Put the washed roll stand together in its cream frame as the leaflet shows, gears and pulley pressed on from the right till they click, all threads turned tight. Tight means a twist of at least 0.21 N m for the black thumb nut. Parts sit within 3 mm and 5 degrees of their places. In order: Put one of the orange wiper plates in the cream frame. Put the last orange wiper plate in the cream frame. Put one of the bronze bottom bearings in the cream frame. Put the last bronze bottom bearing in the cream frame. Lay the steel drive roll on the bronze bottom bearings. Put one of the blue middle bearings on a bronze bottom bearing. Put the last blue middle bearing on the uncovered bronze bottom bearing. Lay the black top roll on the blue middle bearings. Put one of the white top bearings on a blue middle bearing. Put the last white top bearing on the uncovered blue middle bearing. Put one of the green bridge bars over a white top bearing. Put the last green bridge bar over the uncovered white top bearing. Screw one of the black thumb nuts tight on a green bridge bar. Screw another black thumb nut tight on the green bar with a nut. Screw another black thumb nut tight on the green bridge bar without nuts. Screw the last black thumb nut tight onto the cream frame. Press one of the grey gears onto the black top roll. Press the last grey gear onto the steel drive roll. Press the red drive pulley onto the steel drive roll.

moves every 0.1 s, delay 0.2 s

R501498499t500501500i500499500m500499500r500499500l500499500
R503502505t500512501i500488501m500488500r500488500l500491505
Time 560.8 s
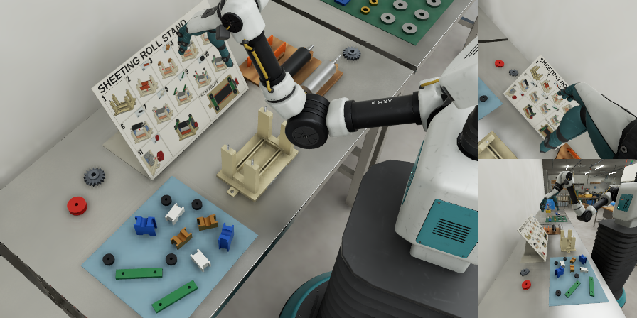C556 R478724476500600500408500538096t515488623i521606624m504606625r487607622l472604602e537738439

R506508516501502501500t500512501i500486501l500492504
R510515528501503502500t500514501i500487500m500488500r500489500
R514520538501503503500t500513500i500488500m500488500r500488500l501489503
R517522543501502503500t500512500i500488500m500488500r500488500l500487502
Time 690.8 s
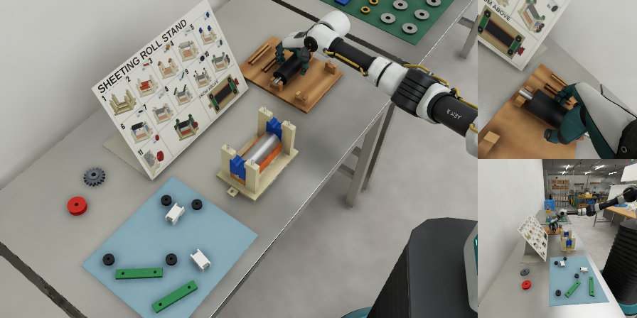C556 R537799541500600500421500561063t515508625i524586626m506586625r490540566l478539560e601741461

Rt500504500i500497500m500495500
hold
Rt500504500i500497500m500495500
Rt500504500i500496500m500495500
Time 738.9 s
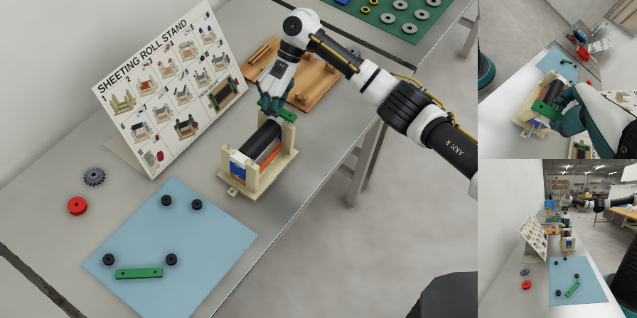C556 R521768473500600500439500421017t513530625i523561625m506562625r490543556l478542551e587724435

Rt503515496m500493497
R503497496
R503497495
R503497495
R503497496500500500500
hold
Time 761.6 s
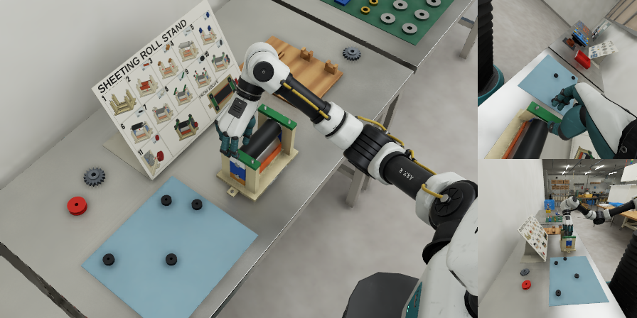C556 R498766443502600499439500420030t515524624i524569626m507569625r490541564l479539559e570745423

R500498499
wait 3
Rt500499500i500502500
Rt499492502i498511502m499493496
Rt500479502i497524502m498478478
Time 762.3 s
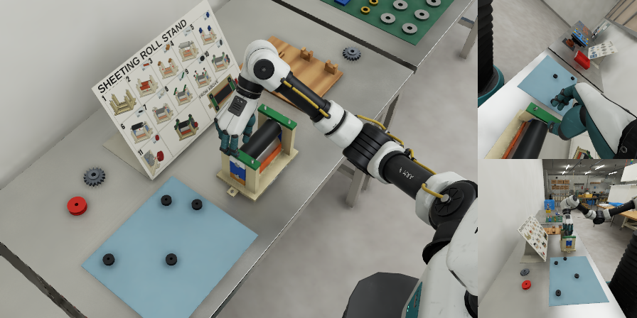C556 R498766443502600499439500420030t515524624i524570626m507569625r490541565l479539559e570745423

Rt500470499i495528499m499477462
Rt500473497i494524496m501486461
Rt500483497i494513496m501497475
Rm501498490
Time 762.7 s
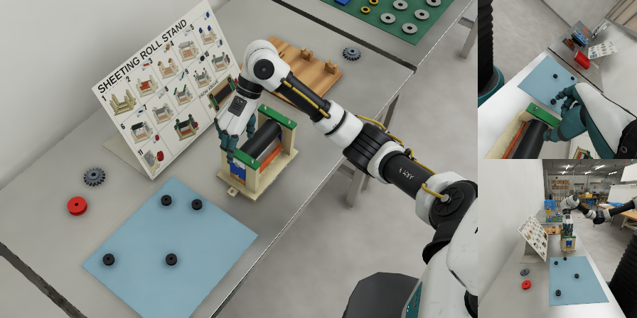C556 R498766443502600499439500420062t515495625i519600626m506544587r490541565l479539559e570745423

Rm500499494
hold
hold
R488498495500504500500t500508502i500492502
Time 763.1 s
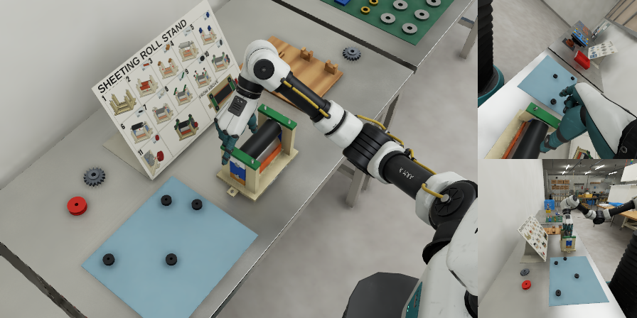C556 R498766443502600499439500420072t515488623i515605624m506544575r490541565l479539559e570745423

R474499491500508500500t500516502i500482502
R460501486501512501500t500515501
R452505484501514501500t500510500i500489500
R448511483501515500500t500508499i500490499
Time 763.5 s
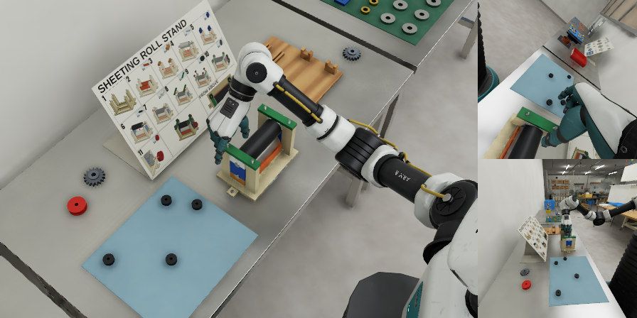C556 R489766440501600498432500427050t515502625i515590626m506544574r490541565l479539559e562747419

R449516484501516500500t500511500i500489500
R451520484502516501500t500511500i500490500
R453524485502516501500t500510500i500495500
R456528486502516501500t500500499
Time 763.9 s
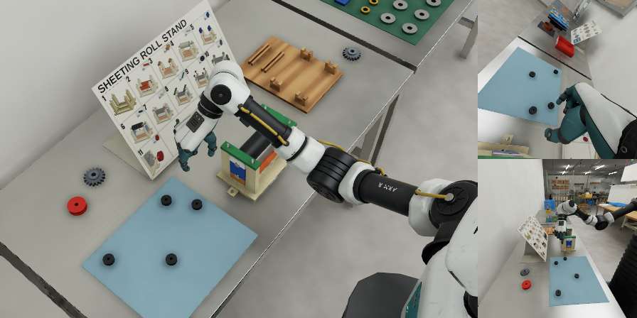C556 R468773433501600498418500443032t515513625i515577625m506544574r490541565l479539559e546749406

R461530487501515501500t501504499i501492499m500500498r500500499l500500499
R473529491501510501500t500499500i500499500m501500500r500500501l501500500
R486525495501506501500t500506500i500495500m500500499r500500499l500500499
R495515498t500501500i499503500m500500501r500500501l500500501
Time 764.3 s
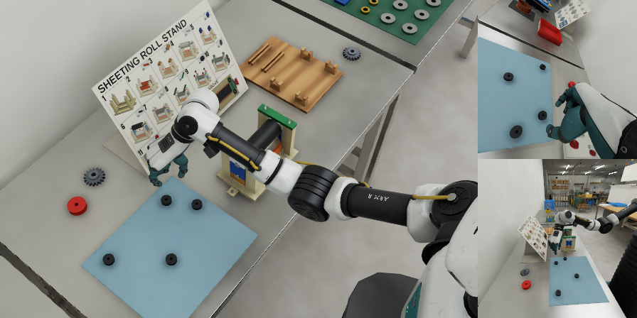C556 R452785428501600499409500460025t515518624i516571625m506543573r490540565l479539559e537748396

Rt500501500
hold
hold
hold
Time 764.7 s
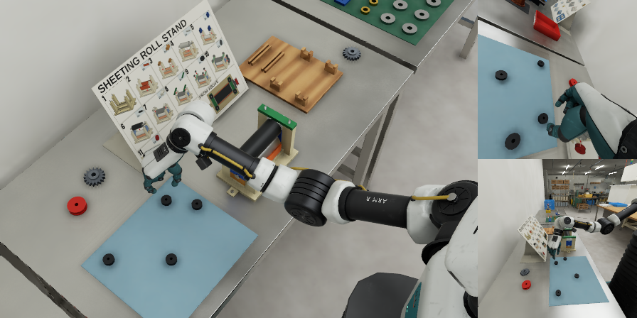C556 R451789428500600499408500462024t515519624i515574625m506543574r490540566l478539560e536748395

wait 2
R500510499501500500500
R500521499
R500529498
R500528498
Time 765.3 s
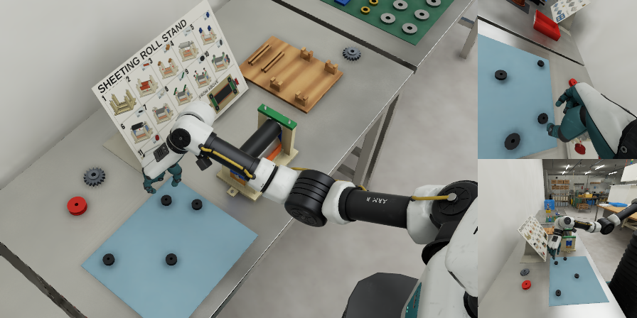C556 R450792428500600500408500462025t515519624i515574625m506543574r490540566l478539560e536749394

R501523498
R501516498
R501508499
hold
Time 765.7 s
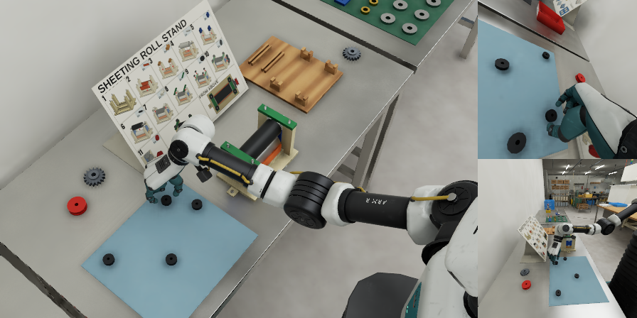C556 R450803428500600500408500462025t515519624i515574625m506543574r490540566l478539560e536749394

hold
Rt500505500i500496500
hold
hold
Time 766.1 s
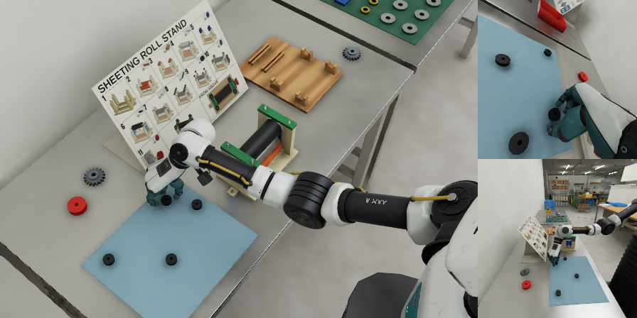C556 R450805428500600500408500462023t515520624i515574625m506543574r490540566l478539560e536749394

Rt500503500i500496500
Rt500503500
Rt500503500i500496500
Rt500503500i500496500
Rt500503500i500496500
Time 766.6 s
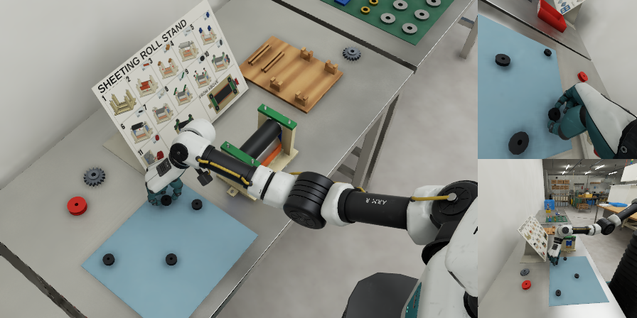C556 R450805428500600500408500462015t515526624i515569625m506543574r490540566l478539560e536749394

Rt500504500i500496500
Rt500502500i500498500
Rt500506498i501494498m500500498r500500498l501500498
Rt501510497i502490497m500500497r500500497l501500497
Rm500500497
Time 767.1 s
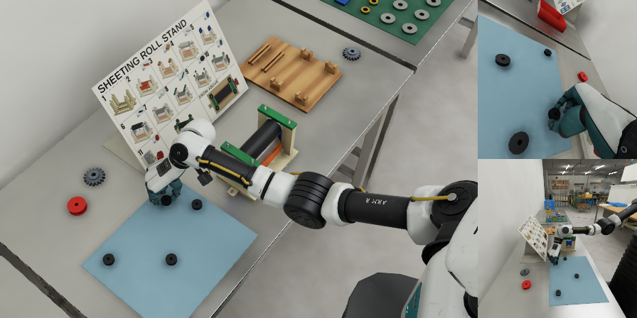C556 R450804428500600500408500462012t515528624i515566625m506543573r490541566l479539560e536749394

Rt501511497i501490497m500500497r500500497l501500497
Rm500500497r500500497
Rm500500497l501500498
Rm500500497r500500497l500500498
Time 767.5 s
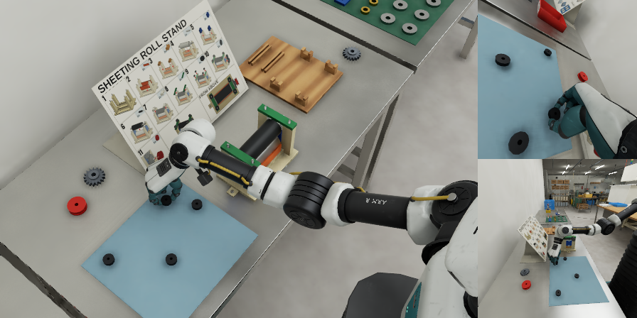C556 R450805428500600500408500462010t516529624i516565625m506544569r490540562l479539556e536749394

hold
R501493498m500500497r500501497l500500498
R501484498
R501477499
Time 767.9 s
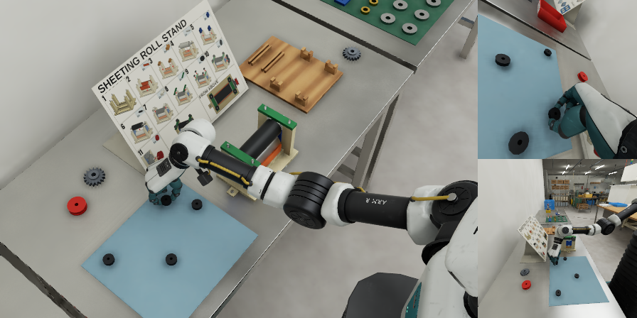C556 R450804428500600500408500462010t516529624i515565625m506544566r490540559l479539553e536749393

R501476499m500501498r500501498l500501499
R501481499
hold
Rr499501499l500501499
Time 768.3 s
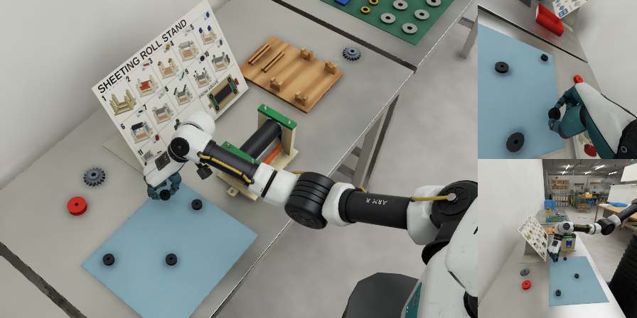C556 R450796428500600500408500462011t516529624i515565625m506544563r490542557l479540552e536749394

hold
hold
R500495498
R500489498e500490500
R500481498e500480500
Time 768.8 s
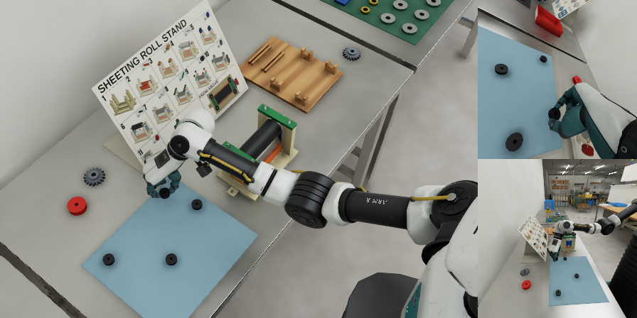C556 R450795428500600500408500462011t516529624i515565625m506545563r490542556l478541551e536749394

R501473499e500472500
R501471499e500471500
R501474499e500473500
R501479498e500475500
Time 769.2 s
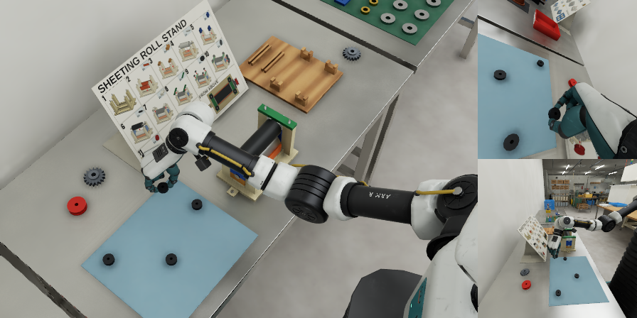C556 R450786428500600500408500462011t516529624i515565625m506545563r490542556l478541551e536741394

R501481498e500476500
R501480499e500476500
R501481499e500476500
R501480498e500476500
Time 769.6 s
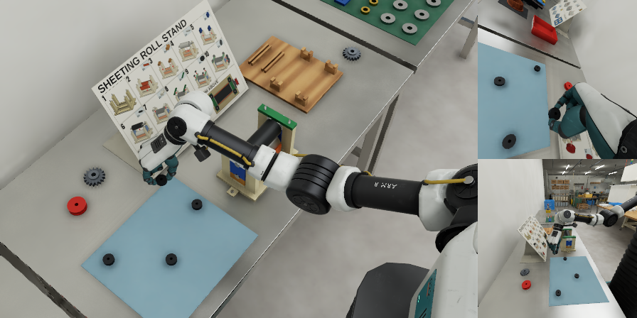C556 R450778428500600500408500462011t516529624i515565625m506545563r490542556l478541551e536731394

R501479498e500475500
R501479499e500475500
R501483499e499476501
R501490498e499482500
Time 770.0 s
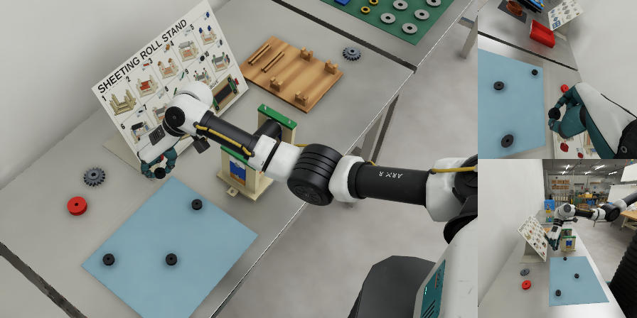C556 R450771428500600500408500462011t516529624i515565625m506545563r490542556l478541551e536722394

hold
hold
hold
hold
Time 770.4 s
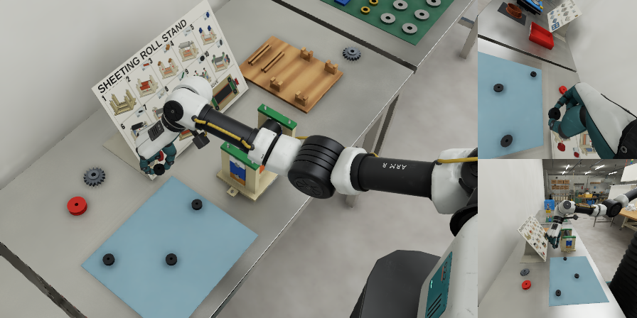C556 R450769428500600500408500462011t516529624i515565625m506545563r490542556l478541551e536717393

R501496499
R504496499500499500500
R513496500500495500500
R523495502500491500500
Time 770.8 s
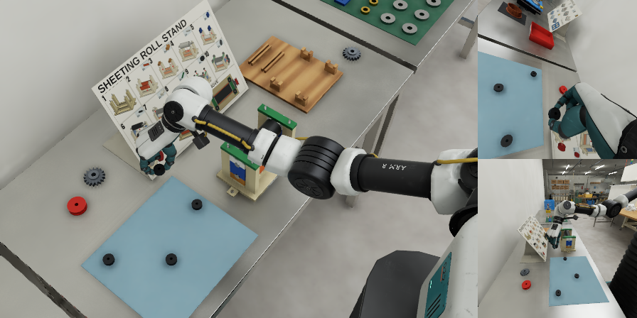C556 R450769428500600500408500461011t516529624i515565625m506545563r490542556l478541551e536718393

R533494504500486500500
R539492505500483500500
R542492504500482500500
R544492504500482500500
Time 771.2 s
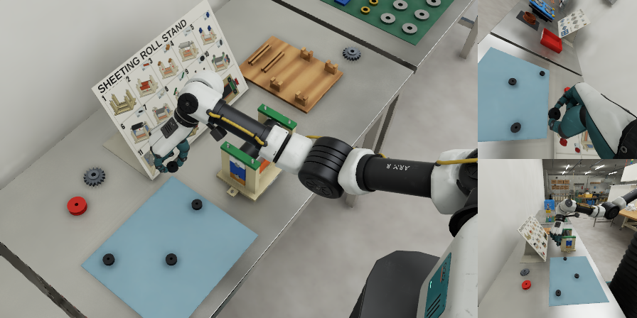C556 R462767430500600501416500446011t516529624i515565625m506545563r490542556l478541551e544724398

R544493504499482500500
R543493505499481500500
R543492505499481499500
R543492505499481499500
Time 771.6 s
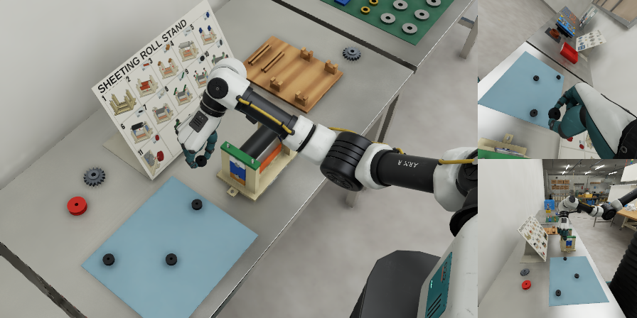C556 R479765433499600501432500427011t516529624i515565625m506545563r490542556l478541551e556728405

R544492505499481499500
R543493505500482500500
R539495504500484500500t500510498r500501500l500501500
R532500503499487500500
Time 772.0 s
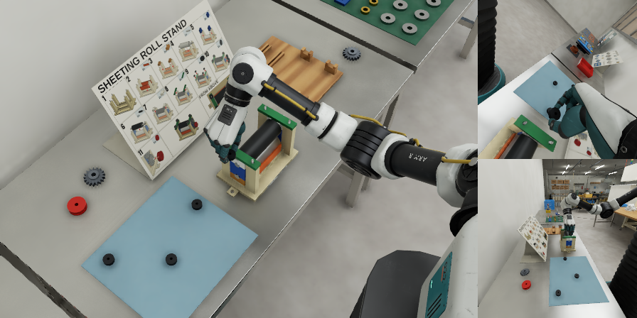C556 R496763436499600501453501412011t516529624i515565625m506545563r490542556l478541551e568728413

R521507501499491499500
R511512500500495499500
R504509499
R501502499500499500500
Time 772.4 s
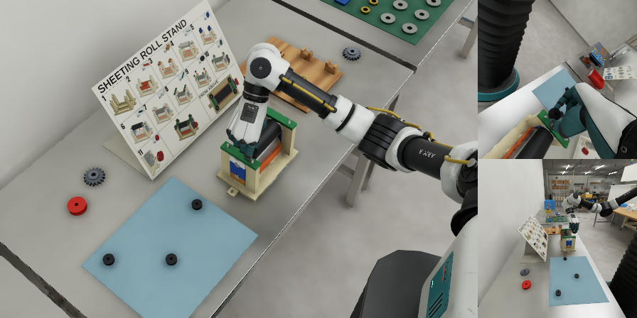C556 R505765437500600500466500406011t515529624i515565625m506545563r490543556l478542551e574728415

R501498499
hold
hold
hold
hold
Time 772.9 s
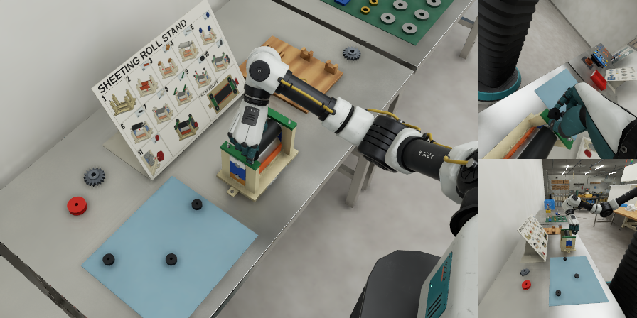C556 R506767437500600500467500406011t515529624i515565625m506545563r490543556l478542551e574728415

R500501499
R500504499
R499504498
R499502498
R500500498
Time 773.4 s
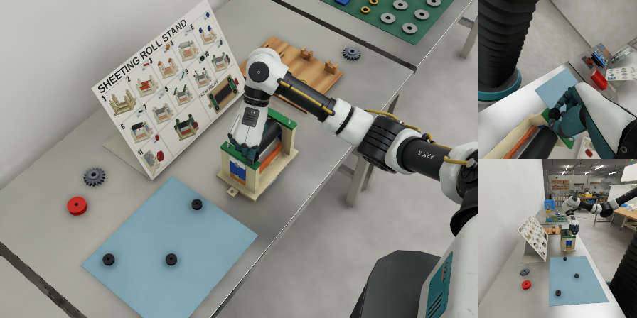C556 R506768437500600500467500406011t515529624i515565625m506545563r490543556l478542551e573728414

R501499498
R502499498
hold
hold
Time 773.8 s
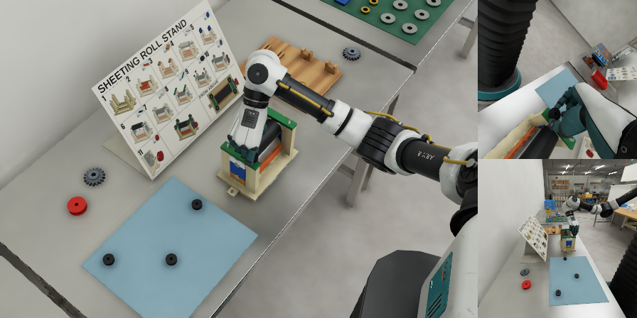C556 R505769437500600500467500406011t515529624i515565625m506545563r490543556l478542551e573729414

R501499500
hold
R500499500
R500499499
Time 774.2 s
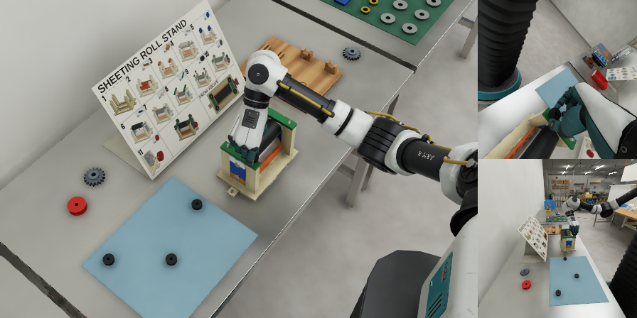C556 R506769437500600500467500406011t515529624i515566625m506545563r490543556l478542551e573729414

R501500498
R501500498
hold
hold
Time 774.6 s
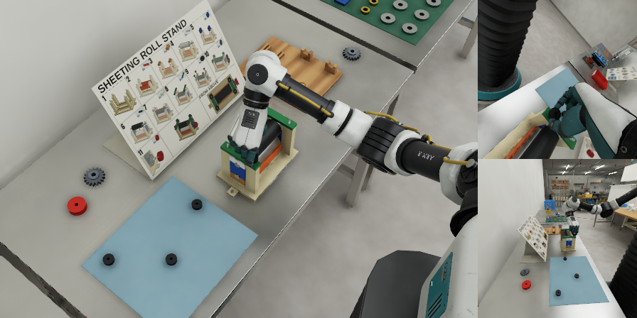C556 R506770437500600500467500406011t515529624i515566625m506545563r490543556l478542551e573729414

hold
R501499499t502516495i503483495
R502500499t502520493i503479493
Rt502521493
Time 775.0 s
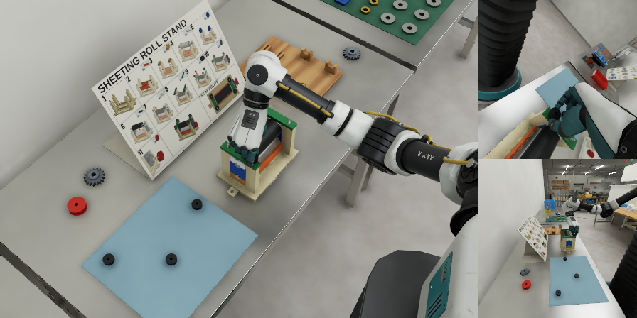C556 R506770437500600500467500406010t515530624i516565625m506545563r490543556l478542551e573729414

R502500499500501500500i503478493
R501499499500507500500t503520493
R501499499500514500500
R502499499500521500500
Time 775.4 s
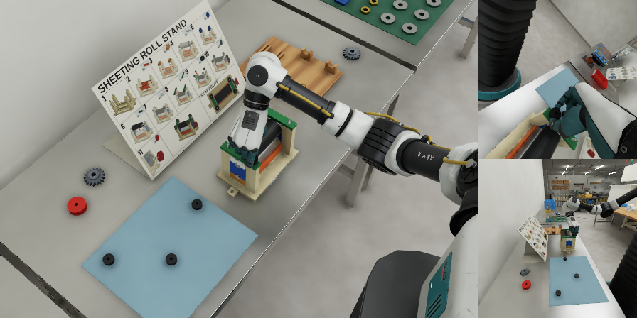C556 R506770437500600500463500407010t515530624i515566625m506545563r490543556l478542551e575729414

R502498499500526500500
R502498499500527500500
R501499499500528500500
R501499499500528500500
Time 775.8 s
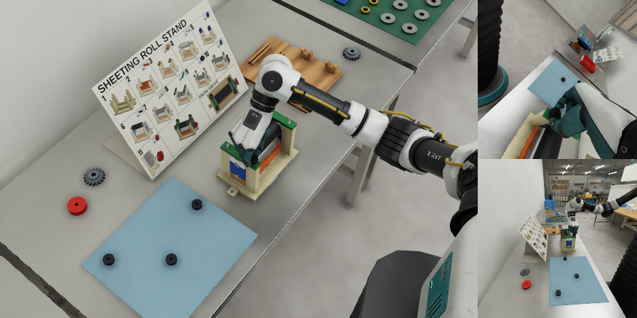C556 R506770437500600500436500423009t515531624i515566625m506545563r490543556l478542551e586730416

R501499499501528501500
R501499499501531500500
R501499499500535500500
R501499499500540500500
